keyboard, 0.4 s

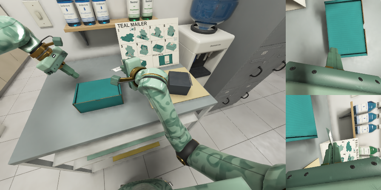R -84 265 375, -54 30 78, -16 -95 26, 0. L -320 311 384, 43 90 11, -3 14 -99, 0. Base. Head -8 50. Camera 455, 0 77 64, 100 0 0

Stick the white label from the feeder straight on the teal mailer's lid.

R> a85 f16 s43 k2 e12 l1 L> d30 f3 w6
